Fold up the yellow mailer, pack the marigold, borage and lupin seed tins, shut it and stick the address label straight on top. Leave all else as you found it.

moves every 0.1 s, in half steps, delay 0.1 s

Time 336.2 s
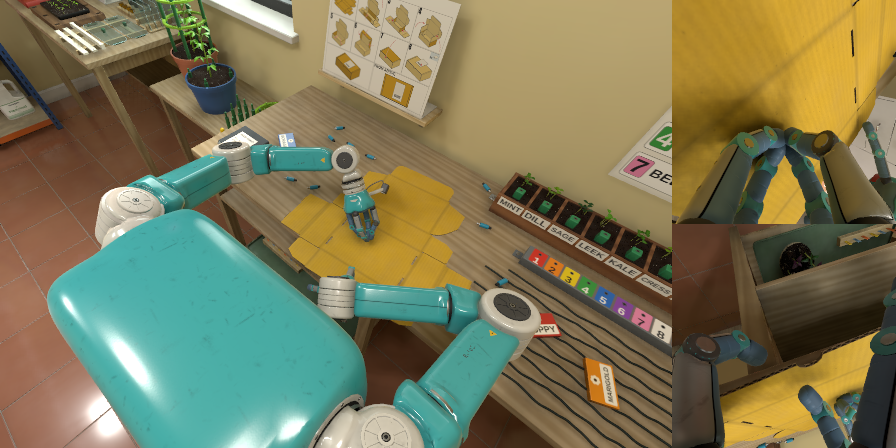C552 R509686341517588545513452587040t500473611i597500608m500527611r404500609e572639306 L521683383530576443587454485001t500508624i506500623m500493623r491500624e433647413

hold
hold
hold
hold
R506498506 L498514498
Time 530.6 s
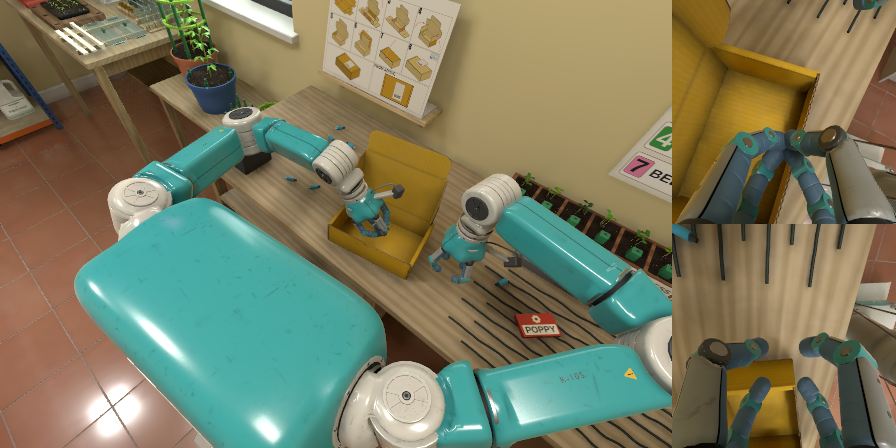C552 R561654343500600500401500486039t500473623i526500623m500526623r474500623e598601280 L525656369553584487542461418003t500508620i505500621m500492619r494500620e444627419

L498496500m500499501
Lr501500500
Lt500489493i484500488m500515489r517500488
Lt500483489i476500480m500523482r525500481
Lt500487492i481500485m500518486r520500485
Lt500495497i490500494m500508495r510500494
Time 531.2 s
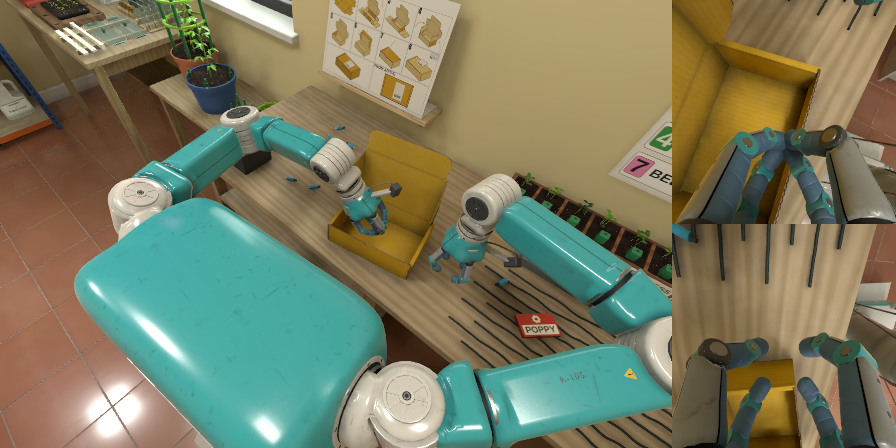C552 R561654342500600500401500486039t500473623i526500623m500526623r474500623e598601280 L525656369553584487542461418002t500508620i504500621m500493618r495500620e442627420

Lt500502501i500500501m500498502r500500501
Lt500503501i501500502m500497502r499500501
hold
Li499500500r501500499
Lt500491495i485500490m500513492r514500491
Lt500480487i471500474m500528478r527500477
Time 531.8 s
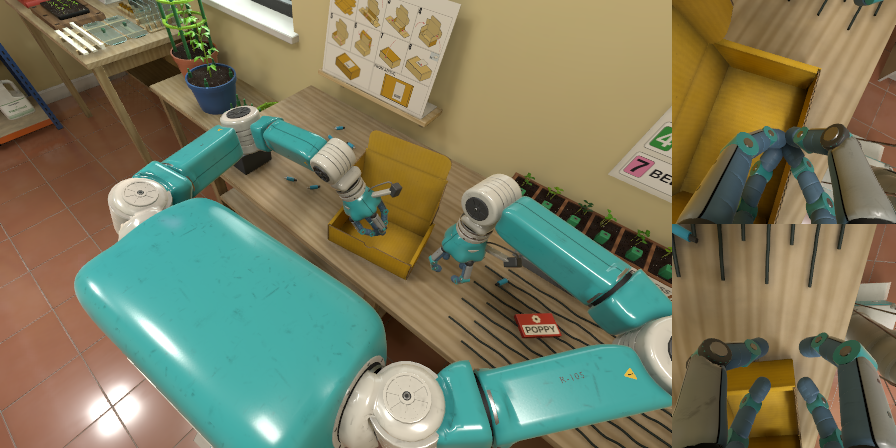C552 R561654342500600500401500486039t500473623i526500623m500526623r474500623e598601280 L525656369553584487542461418006t500510620i505500622m500490620r494500621e442627420

Lt500478484i469500470m500530474r530500473
Lt500486491i477500481m500521485r522500483
Lt500493496i485500490m500513493r513500491
Lt500500499i495500498m500504499r504500498
Lt500503501i500500501m500499502r499500501
Li499500500m500499501
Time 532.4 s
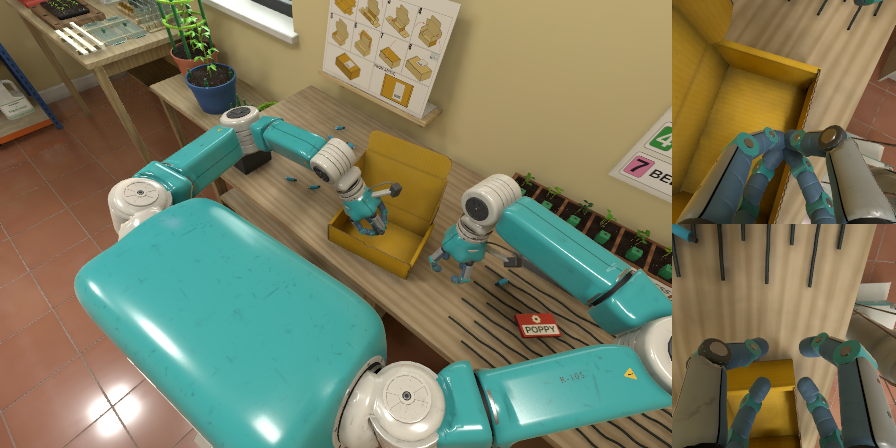C552 R561654342500600500401500486039t500473623i526500623m500526623r474500623e598601280 L525656369553584487542461418004t500509620i505500622m500492620r494500621e442627420

hold
Lt500494497i489500493m500509494r509500494
Lt500483488i475500478m500524480r524500480
Lt500475479i466500461m500533465r533500464
Lt500482487i472500473m500526477r526500476
Lt500490493i480500484m500518487r518500486
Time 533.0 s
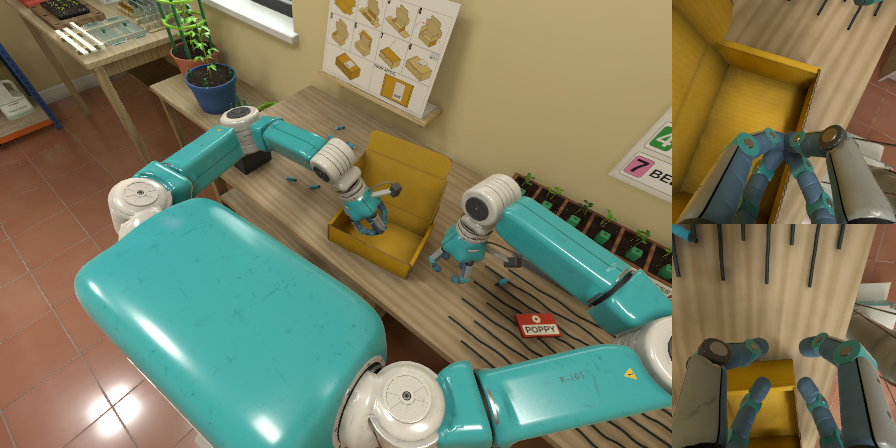C552 R561654342500600500401500486039t500473623i526500623m500526623r474500623e598601280 L525656369553584487542461418000t500506618i503500620m500493618r496500619e442627420

Lt500496498i489500493m500509494r510500494
Lt500502501i498500500m500501500r501500500
Lt500504501i501500501m500497501r497500501
Lt500503501
Lr499500500
Lt500493497i489500493m500510494r511500494
Lt500481489i475500478m500524481r526500480
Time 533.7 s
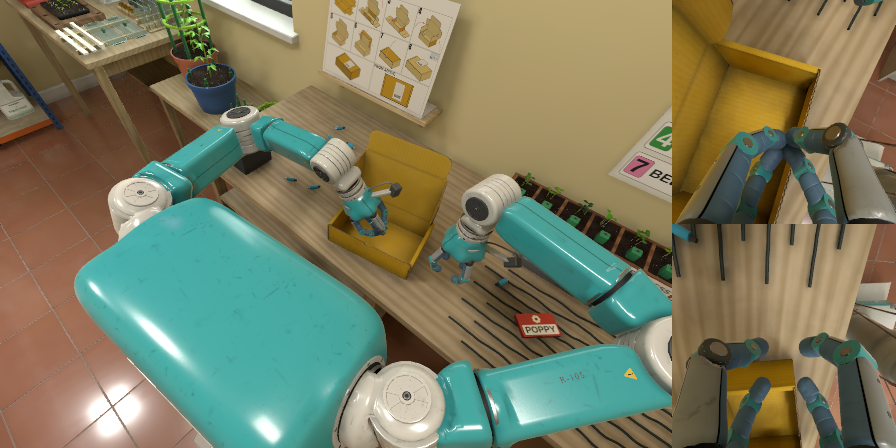C552 R561654342500600500401500486039t500473623i526500623m500526623r474500623e598601280 L525656369553584487542461418007t500510620i505500622m500490619r493500620e442627420

Lt500475481i468500464m500532469r533500468
Lt500483488i474500476m500524480r525500478
Lt500490493i481500486m500516488r517500487
Lt500496497i490500494m500508495r509500494
Lt500503500i499500500m500499501r499500500
Lt500504501i500500501m500497502r497500501
Li500500501r498500501
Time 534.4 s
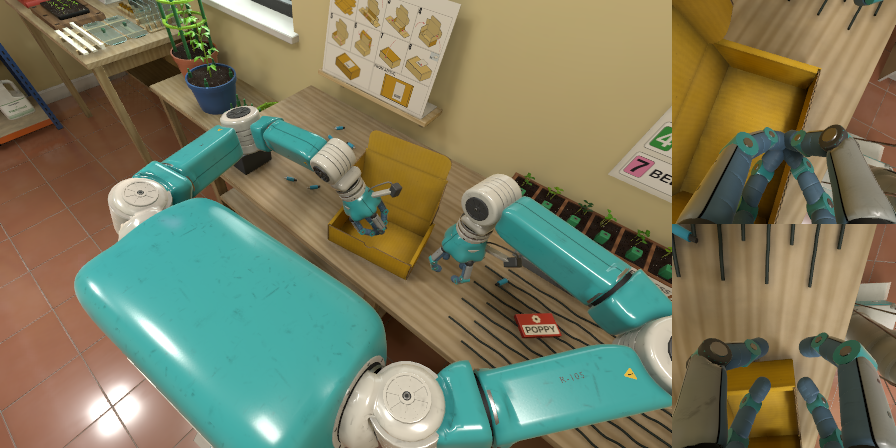C552 R561654342500600500401500486039t500473623i526500623m500526623r474500623e598601280 L525656369553584487542461418004t500509619i505500621m500492618r494500620e442627420

hold
Lt500490495i485500490m500513492r514500491
Lt500479487i472500474m500527478r528500477
Lt500475480i468500462m500532467r533500466
Lt500482486i472500472m500525476r527500475
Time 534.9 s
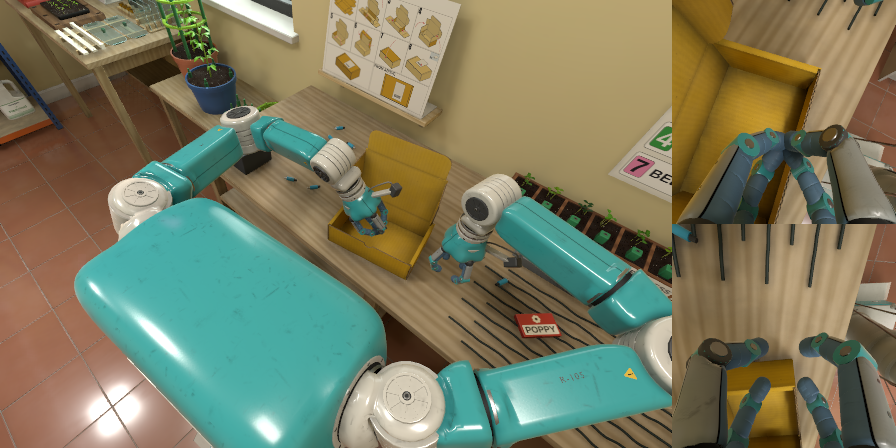C552 R561654342500600500401500486039t500473623i526500623m500526623r474500623e598601280 L525656369553584487542461418000t500506618i503500620m500493618r496500619e442627420

Lt500489492i479500483m500518486r519500485
Lt500495496i487500491m500510493r511500492
Lt500501500i496500498m500502499r502500499
Lt500504502i501500502m500497502r497500502
Li500500501
hold
Lt500496498i491500495m500507497r507500496
Lt500484490i477500481m500522484r523500483
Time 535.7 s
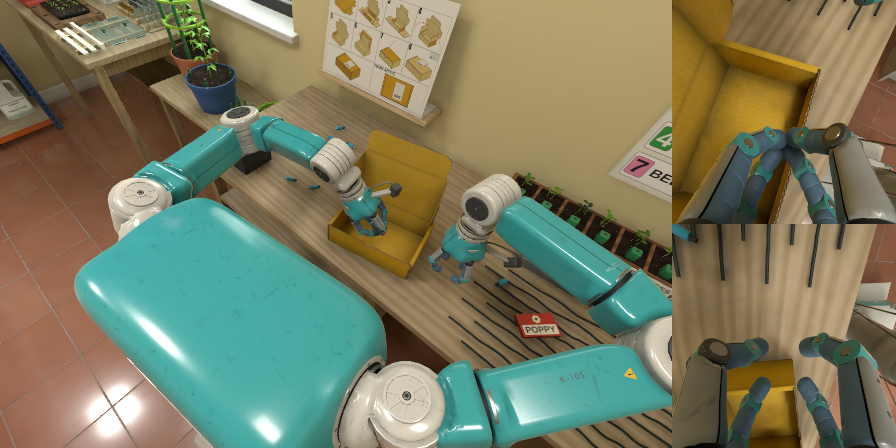C552 R561654342500600500401500486039t500473623i526500623m500526623r474500623e598601280 L525656369553584487542461418008t500511620i505500623m500489620r492500621e442627420

Lt500476481i468500464m500532469r533500468
Lt500482487i473500473m500525477r527500476
Lt500489492i480500483m500518486r519500485
Lt500496497i488500492m500510494r510500493
Lt500502501i497500499m500501500r501500499
Lt500505502i500500502m500497502r497500502
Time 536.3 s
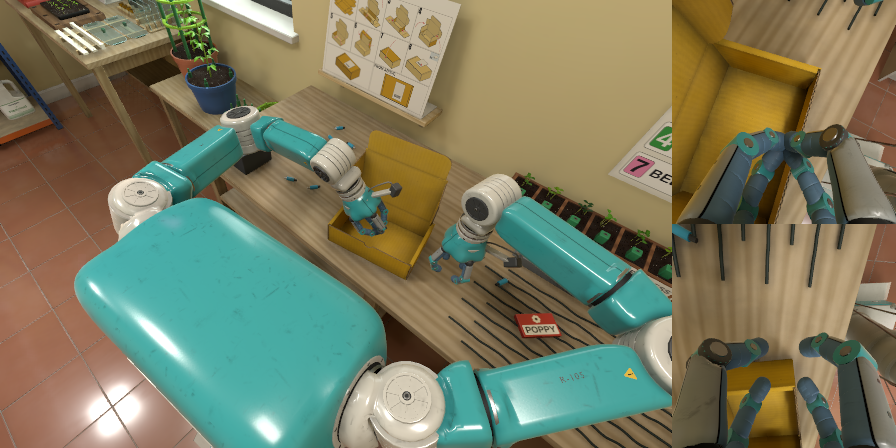C552 R561654342500600500401500486039t500473623i526500623m500526623r474500623e598601280 L525656369553584487542461418003t500508619i504500621m500492619r494500619e442627420

Li500500501r498500501
hold
Lt500489494i484500488m500515490r515500490
Lt500478485i472500471m500528475r529500475
Lt500475481i468500463m500532467r533500467
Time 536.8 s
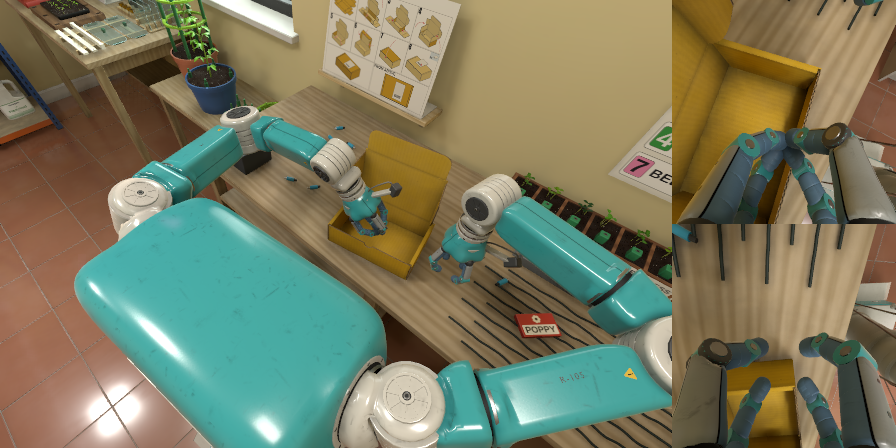C552 R561654342500600500401500486039t500473623i526500623m500526623r474500623e598601280 L525656369553584487542461418002t500507618i503500621m500492618r495500619e442627420

Lt500483488i473500474m500525478r526500477
Lt500490493i480500484m500518487r518500486
Lt500496497i488500492m500510494r510500493
Lt500502500i497500499m500501500r501500499
Lt500505502i501500502m500497502r497500502
Li500500501
Lt500502501m500499501
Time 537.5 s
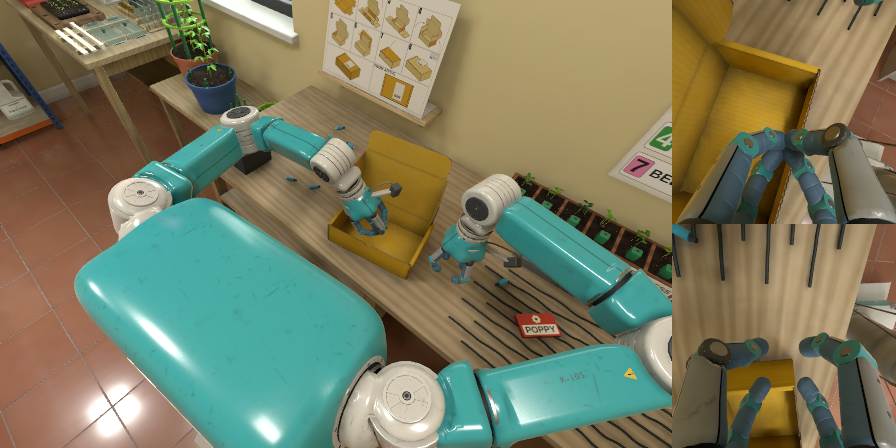C552 R561654342500600500401500486039t500473623i526500623m500526623r474500623e598601280 L525656369553584487542461418008t500511620i505500622m500490620r493500620e442627420

Lt500489494i484500488m500515490r515500490
Lt500478485i472500472m500528475r529500475
Lt500475481i468500463m500532467r533500467
Lt500483488i474500474m500525478r526500477
Lt500490493i480500484m500518487r518500486
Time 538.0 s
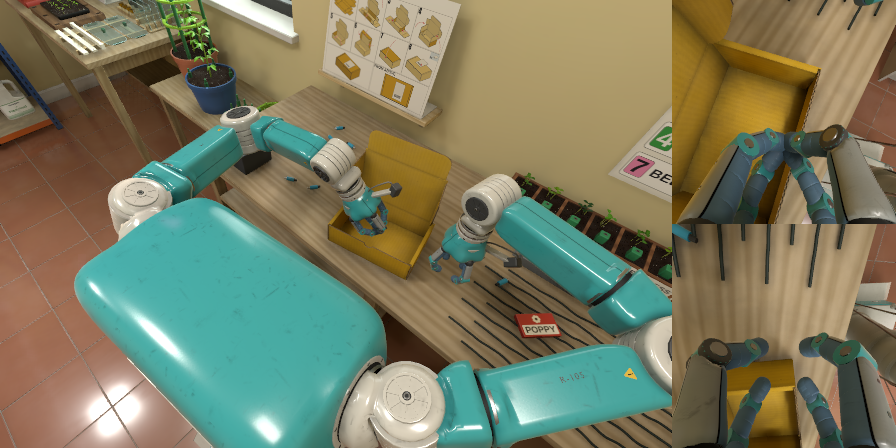C552 R561654342500600500401500486039t500473623i526500623m500526623r474500623e598601280 L525656369553584487542461418000t500506618i503500620m500493618r495500619e442627420

Lt500496497i488500492m500510494r510500493
Lt500502500i497500499m500501500r501500499
Lt500505502i501500502m500498502r496500502
hold
Lt500502501r498500501
Lt500489494i484500488m500515490r515500490
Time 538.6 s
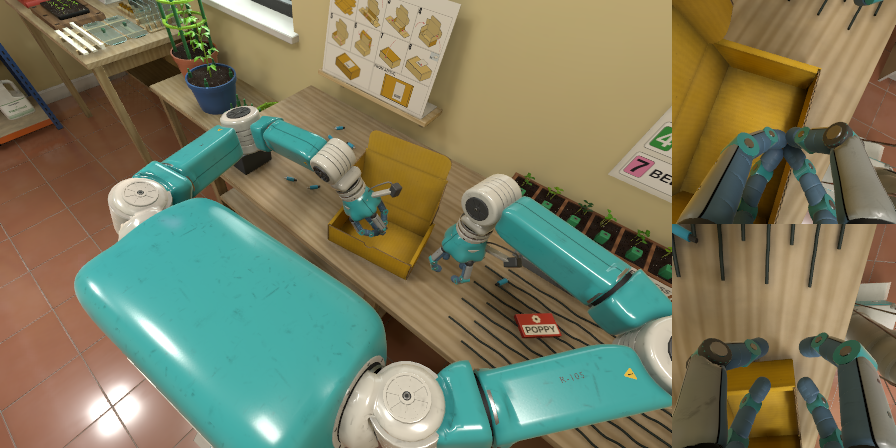C552 R561654342500600500401500486039t500473623i526500623m500526623r474500623e598601280 L525656369553584487542461418009t500512620i505500623m500490620r492500621e442627420

Lt500478486i471500472m500528476r529500476
Lt500475481i468500463m500532467r533500467
Lt500483487i474500473m500525477r526500477
Lt500490493i480500484m500518486r518500486
Lt500496497i488500492m500510493r510500493
Lt500502501i497500500m500501500r501500500
Lt500505502i501500502m500498502r497500502
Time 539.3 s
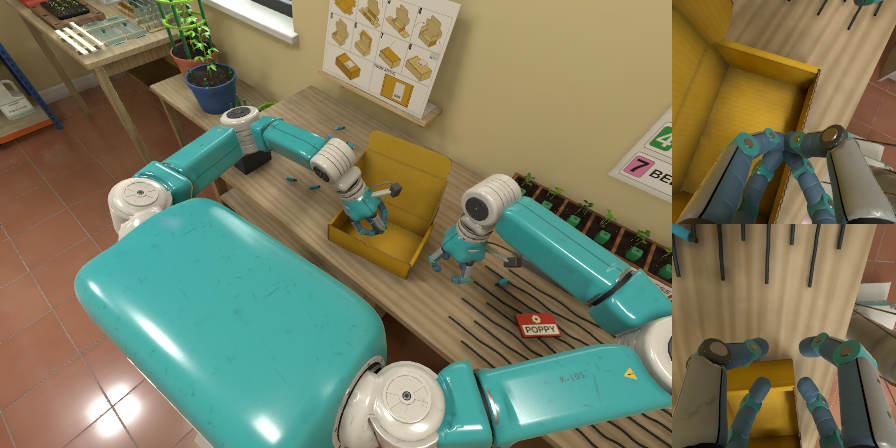C552 R561654342500600500401500486039t500473623i526500623m500526623r474500623e598601280 L525656369553584487542461418002t500507618i503500621m500492618r495500619e442627420

Li500500501
hold
Lt500489494i484500488m500515490r515500490
Lt500478486i471500472m500528475r529500476
Lt500475481i468500462m500532467r533500467
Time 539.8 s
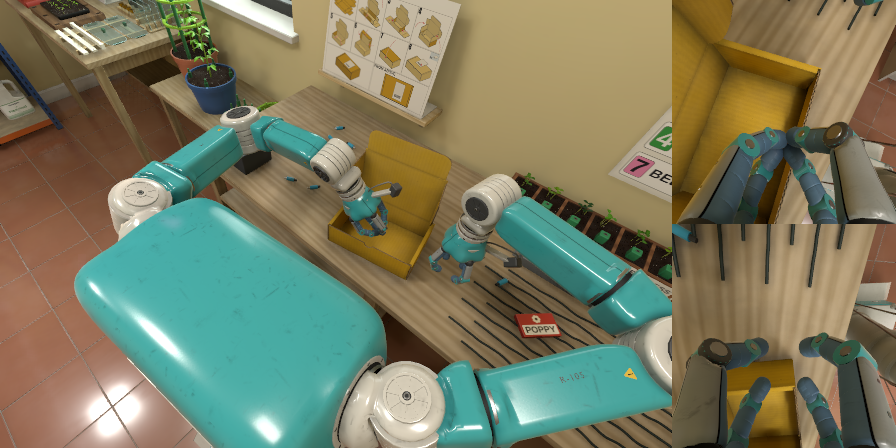C552 R561654342500600500401500486039t500473623i526500623m500526623r474500623e598601280 L525656369553584487542461418006t500510619i504500622m500491620r493500620e442627420

Lt500483487i473500473m500525477r526500477
Lt500490493i480500484m500518486r518500486
Lt500496497i488500492m500510493r510500493
Lt500502500i497500499m500502499r501500499
Lt500505502i501500502m500498502r497500502
Li500500501
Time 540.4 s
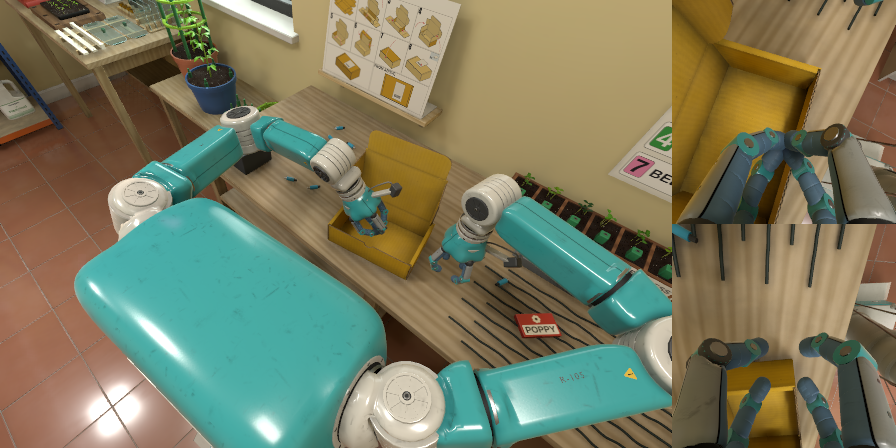C552 R561654342500600500401500486039t500473623i526500623m500526623r474500623e598601280 L525656369553584487542461418004t500509619i504500622m500491619r494500619e442627420

Lt500502501
Lt500490495i485500489m500514491r513500491
R502498496500502500500t500496500i504500500m500504500r496500500 Lt500484491i477500481m500522483r522500484
R519498485500510500500t500488500i513500500m500512500r488500500 L490496500503500514500t500498499i494500494m500506495r507500495
R541498470500520500500t500480500i520500500m500520500r480500500 L478496501509500530500t500532508i531500509m500468509r469500509
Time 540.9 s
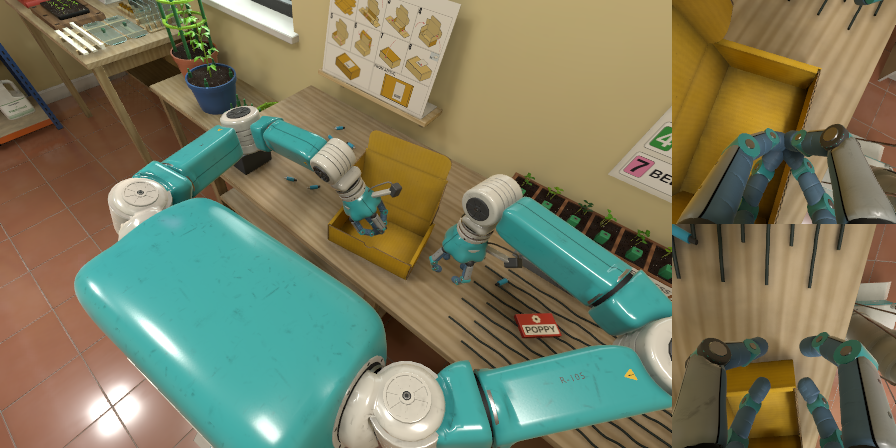C552 R562654342500600500401500488043t500471623i528500623m500528623r472500623e598601280 L524656369552585487542462418002t500508618i503500621m500492618r495500619e442627420

R576498450502534500500t500475500i526500500m500526500r474500500 L462494500514500553500t500556506i561500507m500438506r443500507
R603498431502548500500t500473500i528500500m500528500r472500500 L444492503517502569500t500551503i564500503m500438503r438500503
R616498421500554500500t500480500i524500500m500524500r476500500 L425490518515504561500t500536496i545500494m500459495
R616500421498554500500t500487499i515500499 L408492536510506541500i519500493m500484495r480500495
R616500423498554500500 L391492553505508520500t500507498i506500496m500496497e424472536
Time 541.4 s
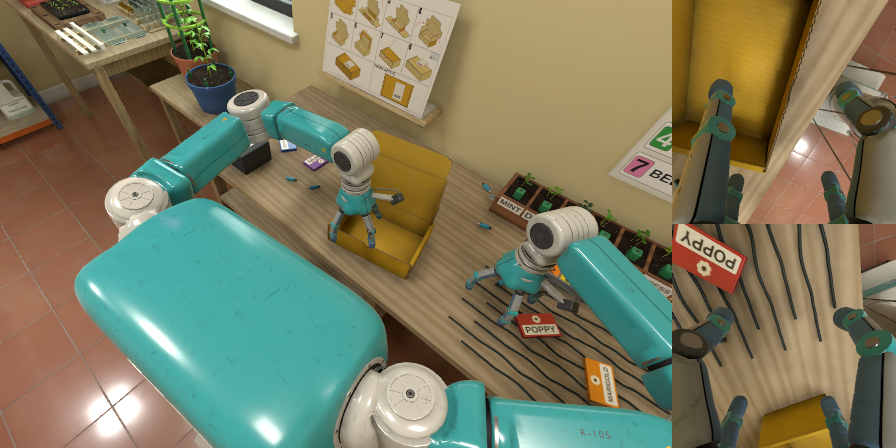C552 R586654326499600501404499527113t500437624i563500624m500563624r437500624e598600257 L509655372506600498551496414121t500566624i566500627m500431624r435500625e450614416

R618498421500556498500t500497500 L383492559502510506500i504500497m500500499e388478547
R618498419500556498500 L385490563500512498500t500499500i502500497r500500499
R616498421500554498500 L395486569496514494500i501500498m500501500
R616500421500554498500 L410478576493520488500m500501500
R612504423498552500500 L422474580489526481500t500499500i500500499
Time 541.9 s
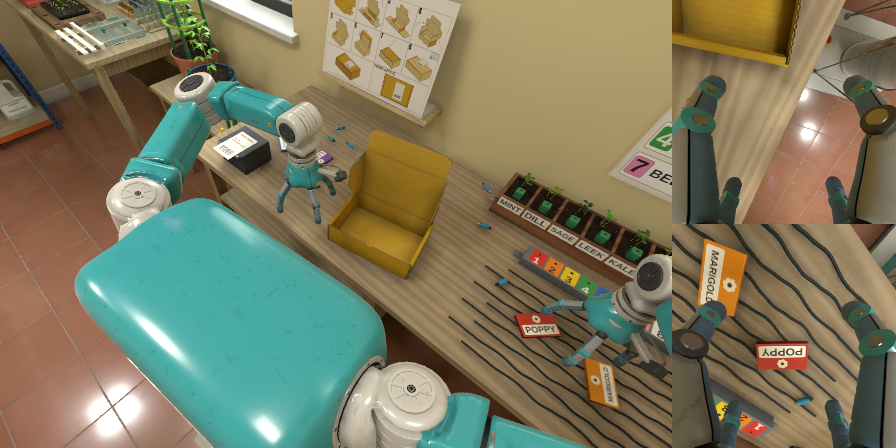C552 R619655306500600501430499572121t500432623i567500623m500567623r433500624e592599239 L479653390504600497541496409125t500569623i568500624m500431623r432500623e420611426

R589518438498544500500 L428470583489528479500m500501500
R562536457500530498500 L434470581489526479500i500500499
R535544476500516498500e504502504 L447474566493522482500i499500499m500501500r501500500e399492469
R510538492 L464482544497516488500
R500522500 L481490523498508494500
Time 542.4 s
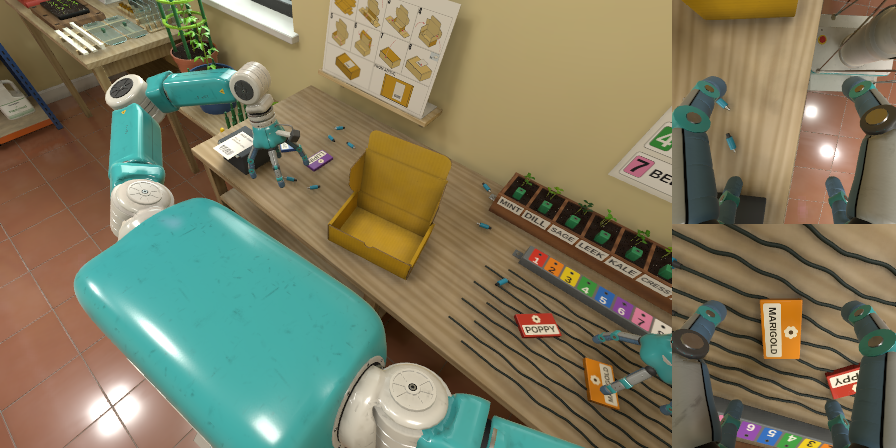C552 R637663294500600500455500589121t500432623i567500623m500567623r433500624e592601237 L462646409520597486517483403122t500568623i567500623m500432623r432500623e383612422

L494496508
hold
hold
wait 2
R500514500t500506500i495500500m500496500r504500500
R500532500
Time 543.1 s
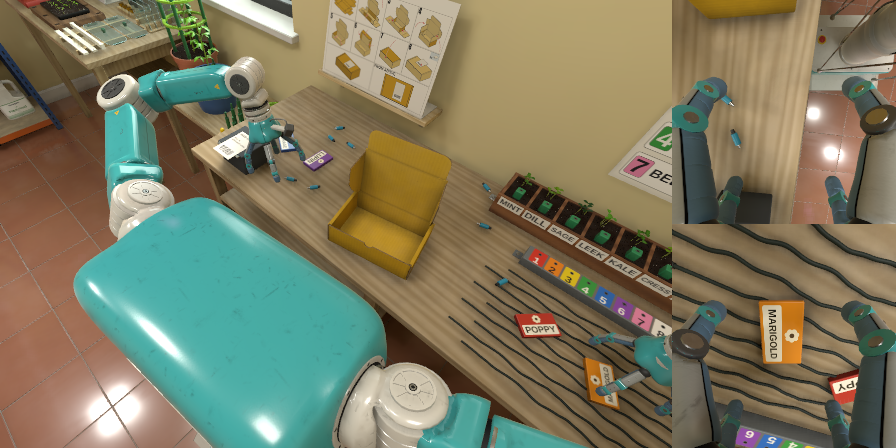C552 R637665294500600500454500589121t500433623i567500623m500567623r433500624e592601238 L460645411521597485515482403122t500568623i567500623m500433623r433500623e380611421

R502552500i495500500m500496500
R502564498t500502500i495500500m500496500r503500500
R502556498t500501500i495500500m500496500r503500500
R500542498t500502500i495500500m500496500r503500500
R500526498t500502500i495500500m500496500r503500500
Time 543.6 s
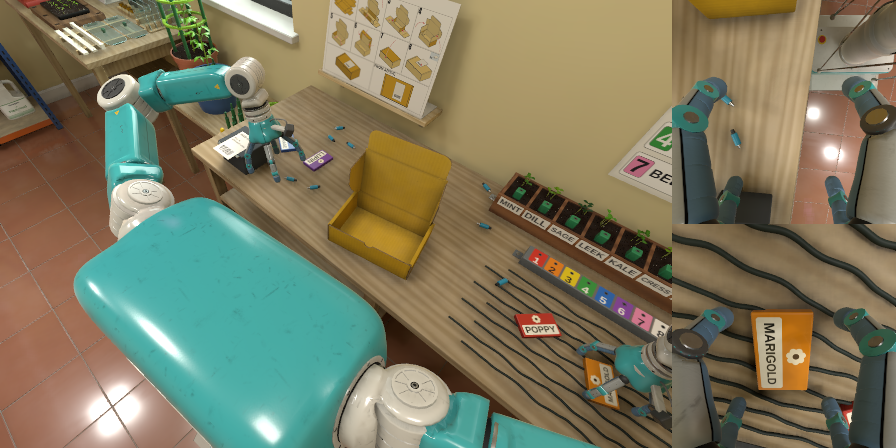C552 R638680294500600500454500589108t500439623i559500623m500560623r439500624e594605240 L461645411521597485515482403122t500568623i567500623m500433623r433500623e380611421

R500514498t500503500i495500500m500496500r503500500
R500504500t500503500i495500500m500496500r503500500
Rt500503500i495500500m500496500r503500500
Rt500503500i495500500m500496500r504500500
Rt500503500i495500500m500495500
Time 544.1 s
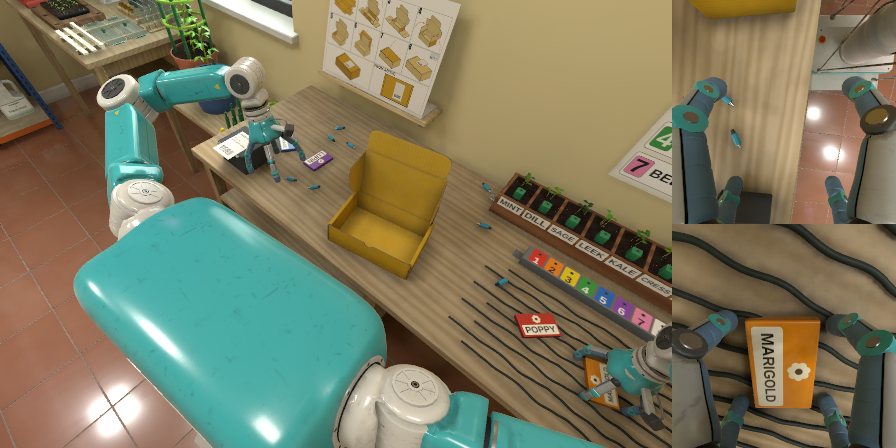C552 R638683294500600500455500589098t500443623i552500623m500555623r443500624e595606241 L461645411521597485515482403122t500568623i567500623m500433623r433500623e380611421

Rt500503500i495500500r504500500
Rt500503500i495500500m500495500r504500500
Rt500504500i495500500m500495500
Rt500504500i495500500m500495500r504500500
Rt500504500i495500500m500495500r504500500
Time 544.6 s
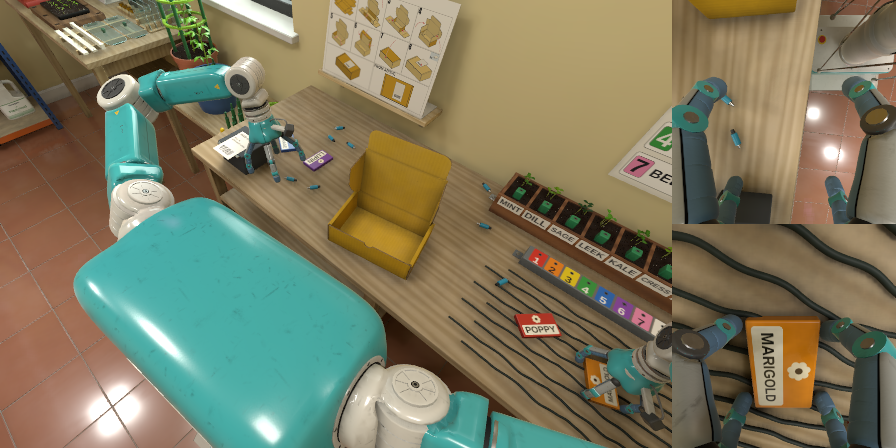C552 R638683294500600500455500589089t500447623i546500623m500550623r448500624e595606241 L461645411521597485515482403122t500568623i567500623m500433623r433500623e380611421

Rt500503500i495500500m500495500r504500500
Rt500499500i499500500m500495500r504500500
Rm500495500r504500500
Ri501500500m500495500r499500500
Rt500504500i495500500r504500500
Rt500511499i486500498m500487498r513500499
Rt500516498i479500495m500480495r522500496
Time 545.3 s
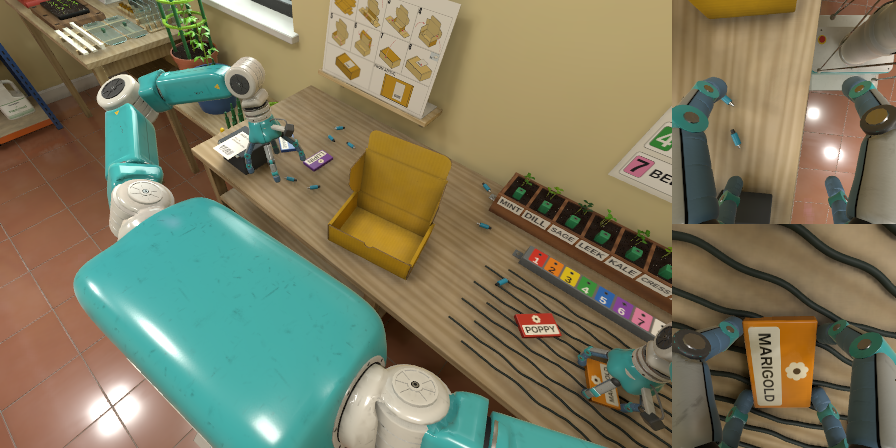C552 R638683294500600500455500589079t500450623i542500623m500543623r452500624e595606241 L461645411521597485515482403122t500568623i567500623m500433623r433500623e380611421

R498496498t500516498i479500495m500478495r522500496
R498486498
R500470500
R500446500
R498424500
R494408502500498500500
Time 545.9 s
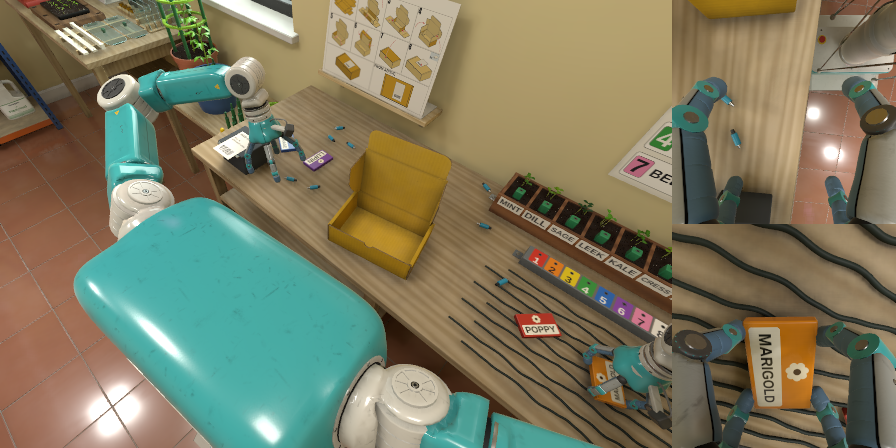C552 R638677294500600500454500589075t500452623i540500623m500541623r454500623e594604239 L461645411521597485515482403122t500568623i567500623m500433623r433500623e380611421

R486404505500496500500
R459422522500486500500
R426450543500476500500
R401474557500468500500
R387488567500464500500
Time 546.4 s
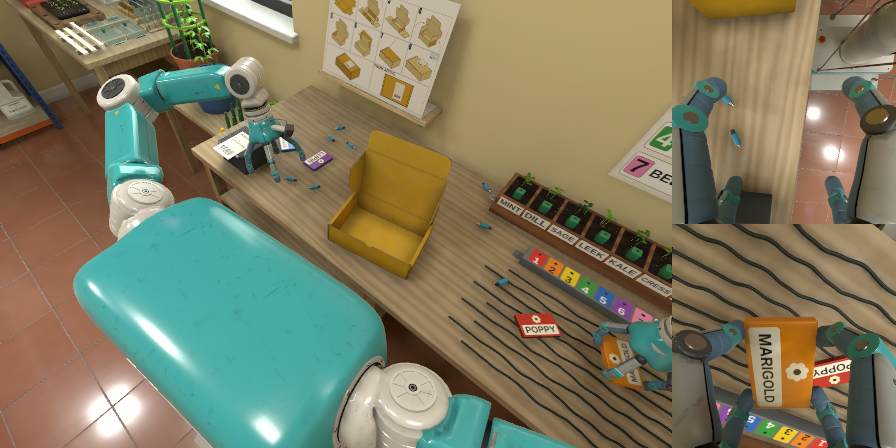C552 R629657299500600500445500584075t500452623i540500623m500541623r454500623e591599237 L461645411521597485515482403122t500568623i567500623m500433623r433500623e380611421

R381494568500462502500
R379494568500460502500e514498537
R379494570502460502500e518498549
R379494570502462502500e521500563
R379494568500462502500
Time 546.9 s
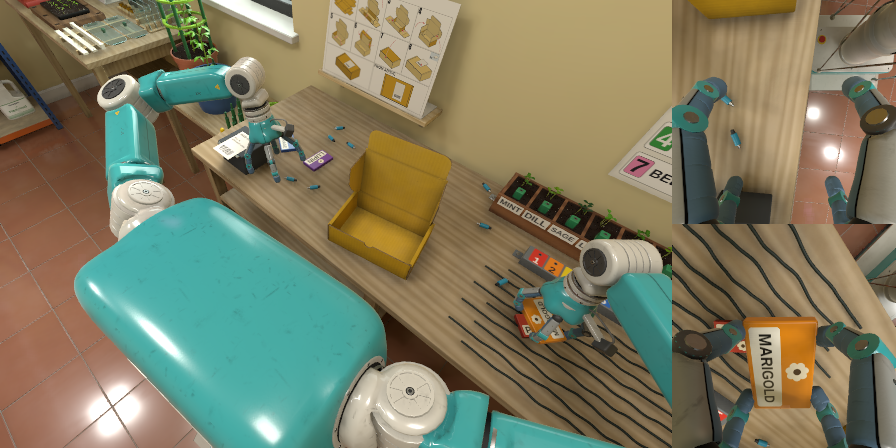C552 R597655317500600500419500559075t500452623i540500623m500541623r454500623e594599244 L461645411521597485515482403122t500568623i567500623m500433623r433500623e380611421

R379494568500462500500
R379494568502460500500i480501496r521501497
R379494568502460502500i480501496r521501497e504500618
R381494570500460502500i480501496r521501497
R380496574500460500500i480502495r521502497
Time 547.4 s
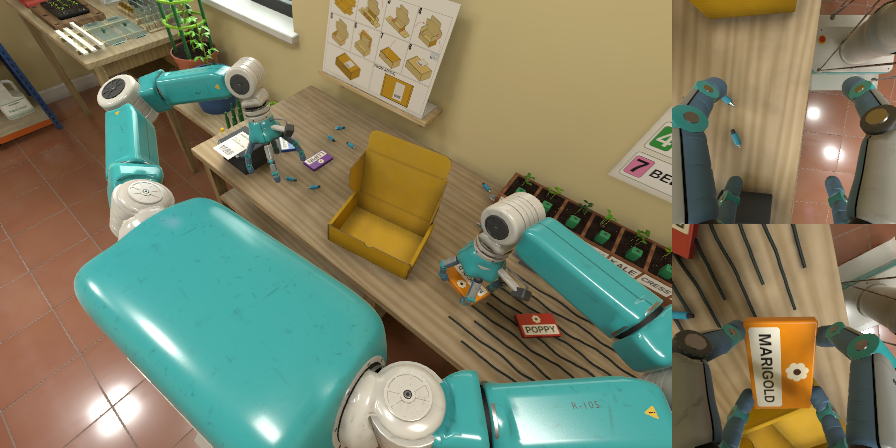C552 R564654335500600500403500526075t500452623i540500623m500541623r454500623e598600271 L461645411521597485515482403122t500568623i567500623m500433623r433500623e380611421

R386500577500458500500i480502495r521502497
R388502579502458502500i480502495r521502497e452504634
R396504581502460502500i480502495r521502497
R412506582500466500500i480502495r521502497
R446512586500478500500i480502495r521502497
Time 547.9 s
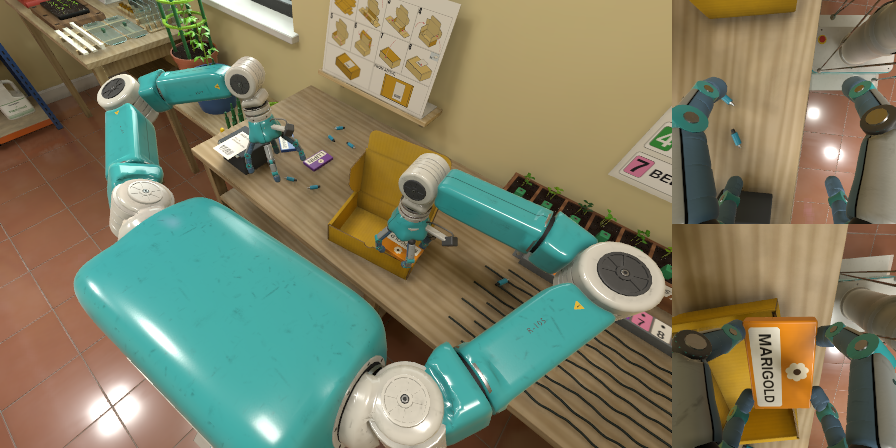C552 R531655359500600500401500483075t500452623i540500623m500541623r454500623e584602314 L460645411521597485515482403122t500568623i567500623m500433623r433500623e380611421

R478514587502490500500i480502495r521502497
R499514570i480502495m499480496r521502497
R502510546i480502495m499480496r521502497
R501502522i480502495m499480496r521502497
R500498506i480502495m499480496r521502497
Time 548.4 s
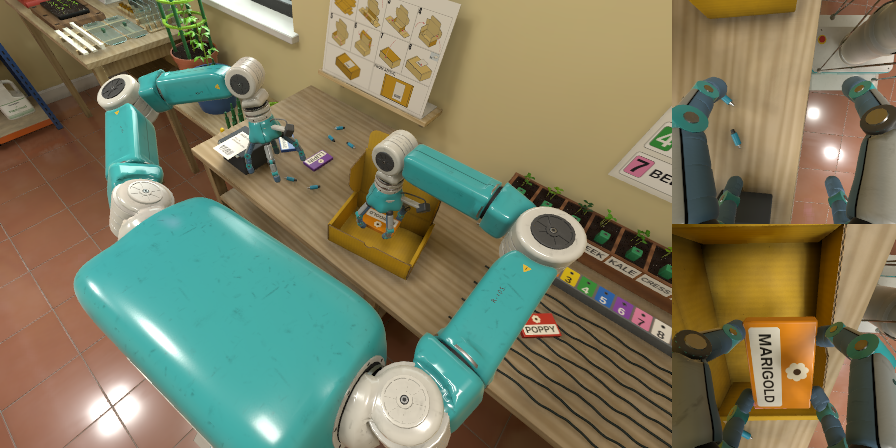C552 R526659377500600500403500476075t500452623i540500623m500541623r454500623e576605324 L461645411521597485515482403122t500568623i567500623m500433623r433500623e380611421

Ri480502495m499480496r521502497
Ri480502495m499480496r521502497
R500498500i480502495m499480496r521502497
R506508506500498500500i480502495m499480496r521503497
R509522514i480503495m499480496r521503497
R509546518i480503495m499480496r521503497
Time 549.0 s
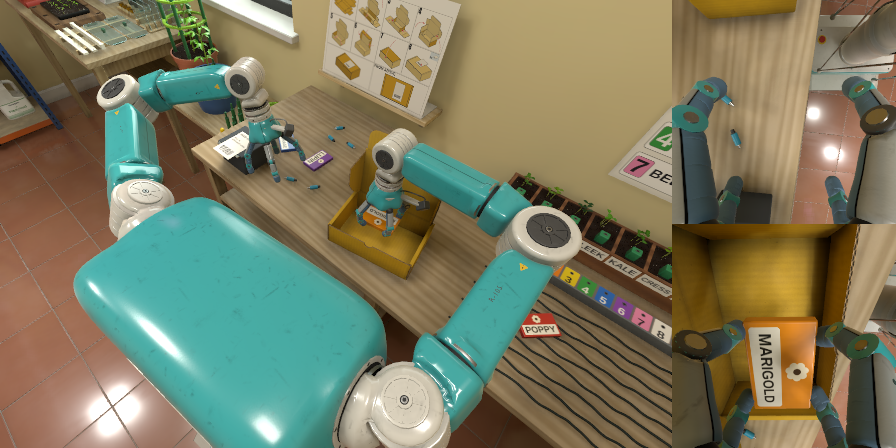C552 R527660378500600500403500476075t500452623i540500623m500541623r454500623e576606325 L461645411521597485515482403122t500568623i567500623m500433623r433500623e380611421

R507566518i480503495m499480496r521503497e496532510
R506572510i480503495m499480496r521503497
R502568504i480503495m499480496r521503497
R500552498i480503495m499480496r521503497
R500534498i480503495m499480496r521503497
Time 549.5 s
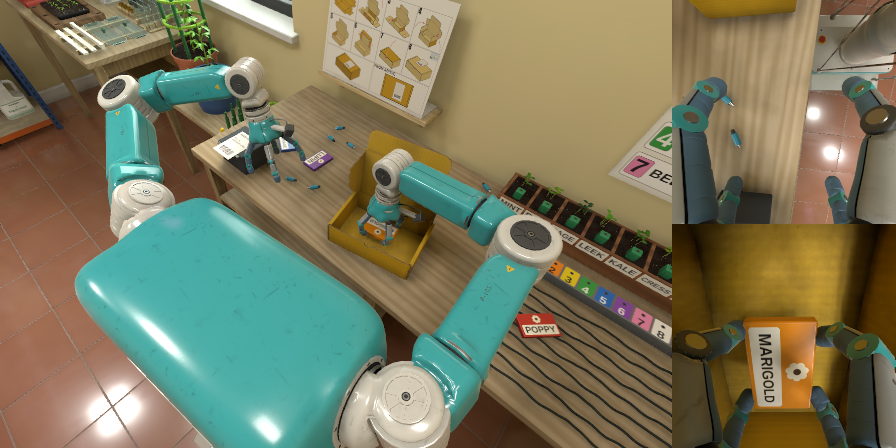C552 R528678382499600500403499476075t500452623i540500623m500541623r454500623e575617327 L461645411521597485515482403122t500568623i567500623m500433623r433500623e380612421

R500518498i480503495m499480496r521503497
R498510498i480503495m499480496r521503497
Ri480503495m499480496r521503497
Ri480503495m499480496r521503497
Ri480503495m499480496r521503497
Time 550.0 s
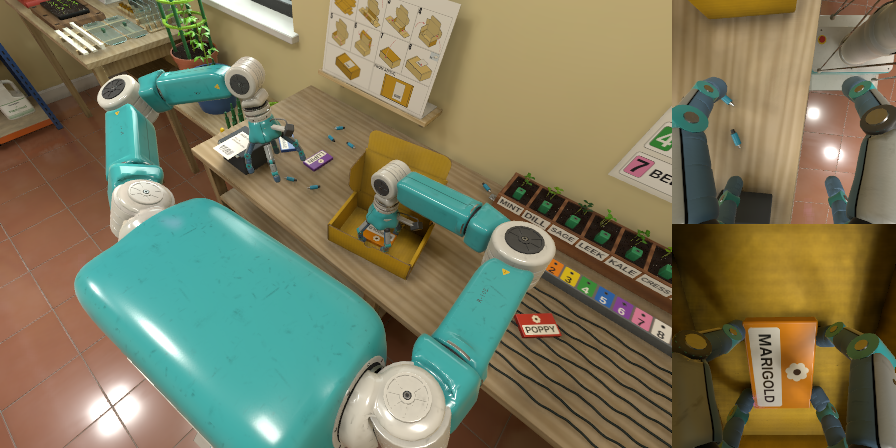C552 R528682382500600500403500476075t500452623i540500623m500541623r454500623e575618327 L460645411521597485515482403122t500568623i567500623m500433623r433500623e380611421

Rt500514499i480503495m499480496r521503497
Rt500511499i485503497m499485497r516503498 L500498502t500496500i496500500m500504500r504500500
Rt500504500i495501500m500495500r505501500 L499500520502506500500t500495502i492500502m500507502r508500502
Rt500499500i501500500m500501500r499500500 L498504546506514502500t500483503i475500503m500525503r525500503
R500492500t500498500i502500500m500502500r498500500 L496510582510524504500t500498501i495500501m500505501r505500501
R500482498t500497500i503500500m500503500r497500500 L495514610514532505500t500489500i481500500m500518500r518500500
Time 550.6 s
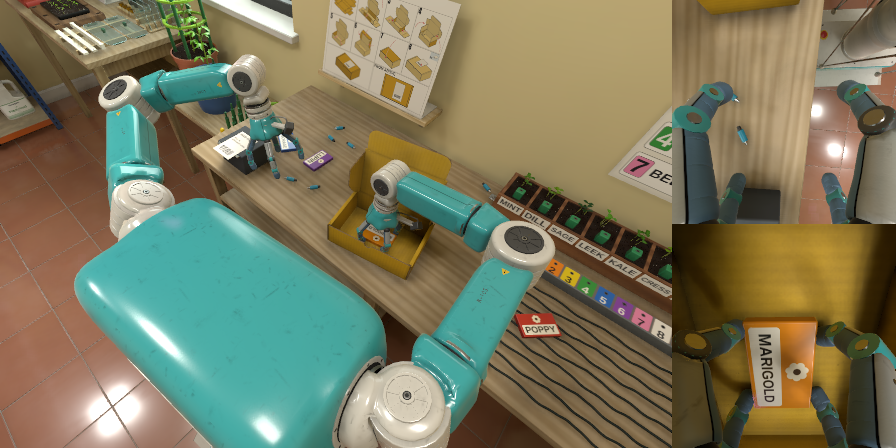C552 R528682382500600500403500476077t500451623i541500623m500542623r452500623e575618327 L460646416519597486510484402107t500561625i558500625m500441625r441500625e380612421

R498458498t500496500i504500500m500504500r496500500 L494516622514534505500t500506498i511500498m500489498r489500498
R496434496t500488500i518500500m500516500r488500500 L494516628514536507500t500505498i511500498m500490498r489500498
R494418490m500516500 L494516630514538509500m500487498
R493414480t500495500i513500500m500512500r493500500e505448488 L494514628514536509500
R488420453 L494514626514536509500
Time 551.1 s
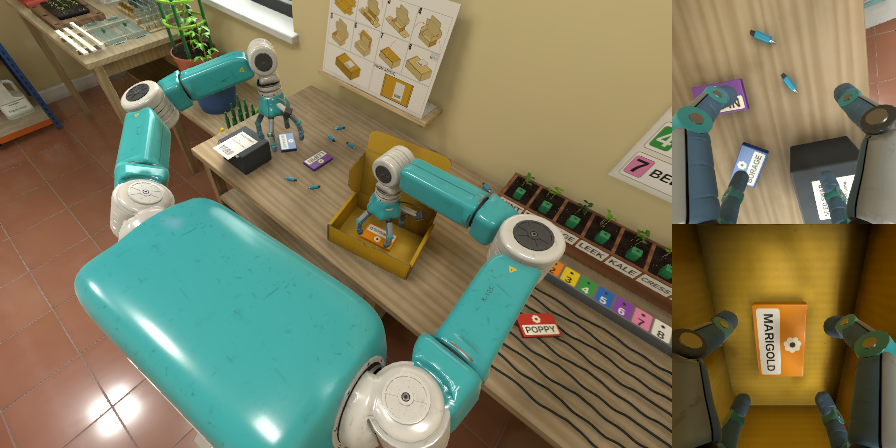C552 R528670381500600500403500476101t500440623i555500624m500555624r442500624e576612326 L458651450510599492479494402109t500562623i560500624m500440624r440500624e390617425

R489434425i501500500m500501500 L494516622514536509500
R508458406 L497528604512532509500
R533474403 L498534578510524506500
R560484409 L498536544
R586490416e559496393 L499530516504504500500
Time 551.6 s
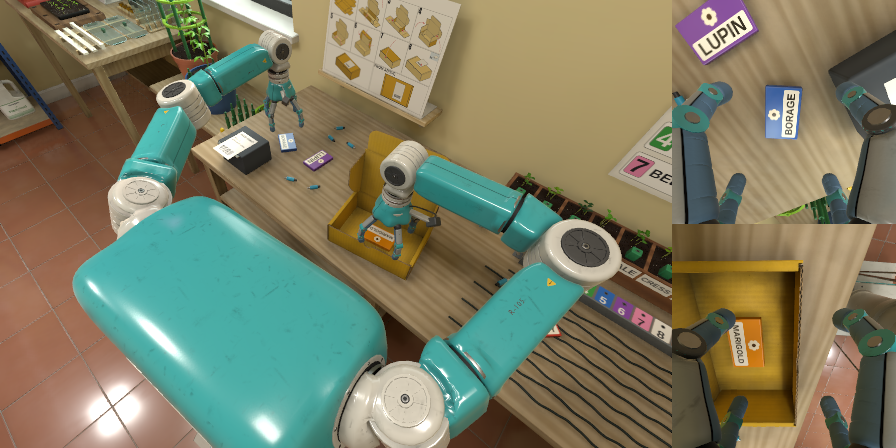C552 R532655359500600501403500476106t500440623i560500623m500560623r440500623e588602308 L456659481500600499450499413112t500562623i562500623m500438623r437500623e410617427

R600490423500500502500e554494376 L500516504502502500500
R599486429502500506500e542496370 L500502500
R593470436511506517500
R581460446517510525500
R560460463517510525500
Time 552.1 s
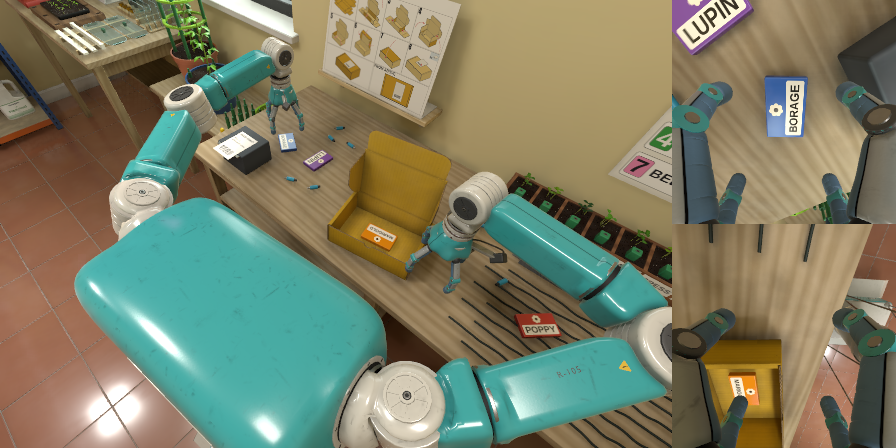C552 R557650341491599507403492478106t500440623i560500623m500560623r440500623e599601271 L457663482500600500449500414112t500562623i562500623m500438623r437500623e410619427

R537466478515508521500
R516480491
R506492496502502504500
hold
hold
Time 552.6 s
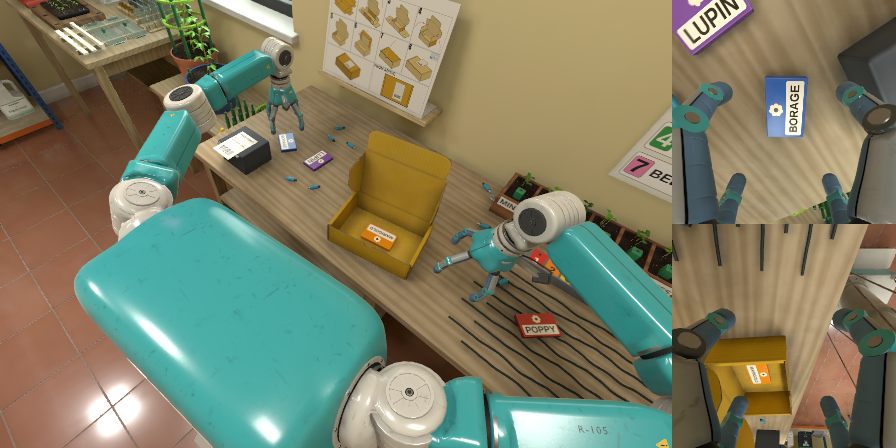C552 R564645337478596515403481482106t500440623i560500623m500560623r440500623e598601260 L457663482500600500449500414112t500562623i562500623m500438623r437500623e410619427

L498512498t500494500i496500500m500503500r503500500
L498532500m500504500r504500500
L496558502500502500500i495500500m500504500r504500500
L496572502i495500500m500504500r504500500
L496566502t500499500i495500500m500504500r504500500
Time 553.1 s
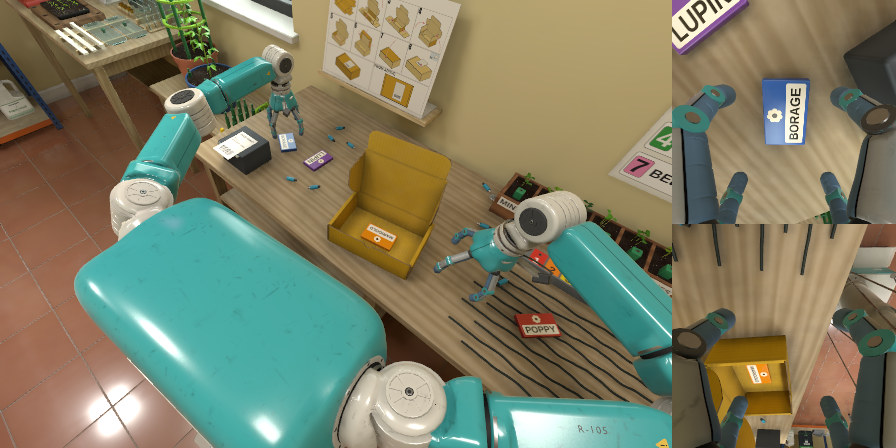C552 R564645337478596515403481482106t500440623i560500623m500560623r440500623e598601260 L456670482500600500449500414103t500557623i559500623m500441623r441500623e410622427

L498548502t500499500i495500500m500504500r504500500
L498530500t500498500i495500500m500504500r505500500
L498518498t500497500i495500500m500505500r505500500
L500508498t500497500i495500500m500505500r505500500
Lt500497500i495500500m500505500r505500500
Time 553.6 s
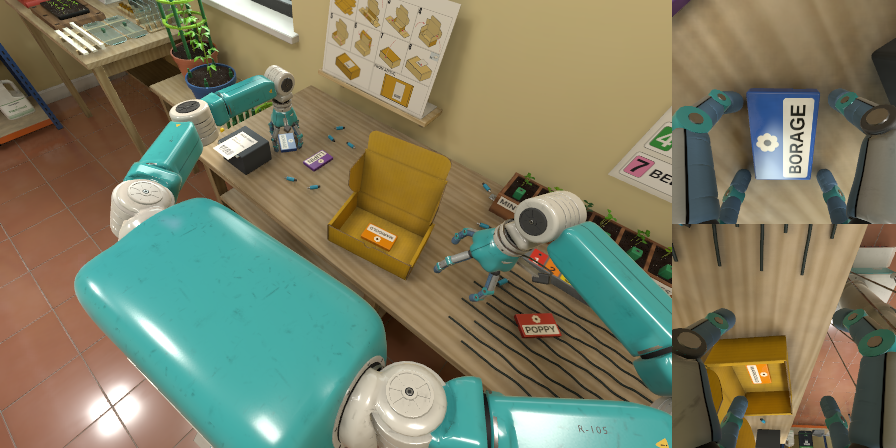C552 R564645337478596515403481482106t500440623i560500623m500560623r440500623e598601260 L456683483500600500449500414094t500554623i551500623m500447623r447500623e410629427

L500498498t500497500i495500500m500505500r505500500
Lt500497500i495500500m500505500r505500500
Lt500496500i495500500m500505500r505500500
Lt500496500i495500500m500505500r505500500
Lt500496500i495500500m500505500r505500500
